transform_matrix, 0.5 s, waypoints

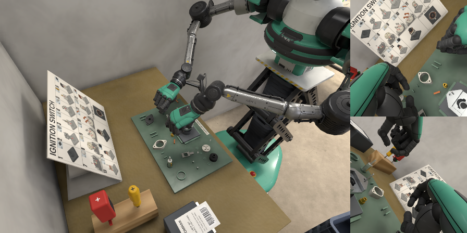R 597 -118 90, 60 14 -79, 64 51 58, 2, tips 17 34 107, 19 59 108, 6 44 74, -10 40 66, -21 39 60. L 594 27 134, 0 -1 -100, -93 37 0, 4, tips 18 -32 106, 18 -60 108, 6 -43 74, -10 -41 66, -22 -40 59. Base. Camera 851 440 745, -34 -58 -74, -87 50 0
right matrix: -0.478 0.641 0.601 0.597 0.851 0.507 0.137 -0.118 -0.216 0.577 -0.787 0.090; gripper: 0.002; thumb: 0.017 0.034 0.107; index: 0.019 0.059 0.108; middle: 0.006 0.044 0.074; ring: -0.010 0.040 0.066; little: -0.021 0.039 0.060
left matrix: -0.366 -0.931 -0.005 0.594 -0.931 0.366 -0.011 0.027 0.012 0.000 -1.000 0.134; gripper: 0.004; thumb: 0.018 -0.032 0.106; index: 0.018 -0.060 0.108; middle: 0.006 -0.043 0.074; ring: -0.010 -0.041 0.066; little: -0.022 -0.040 0.059
base: 0.000 0.000 0.000

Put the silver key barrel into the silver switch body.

right matrix: -0.478 0.641 0.601 0.597 0.851 0.506 0.137 -0.119 -0.216 0.577 -0.788 0.090; gripper: 0.003; thumb: 0.017 0.034 0.106; index: 0.018 0.059 0.108; middle: 0.006 0.044 0.075; little: -0.021 0.039 0.059
left matrix: -0.678 -0.735 -0.003 0.617 -0.735 0.678 -0.011 0.043 0.011 -0.005 -1.000 0.130; gripper: 0.003; thumb: 0.018 -0.034 0.106; index: 0.019 -0.061 0.108; middle: 0.006 -0.043 0.073; ring: -0.010 -0.040 0.066; little: -0.021 -0.040 0.060
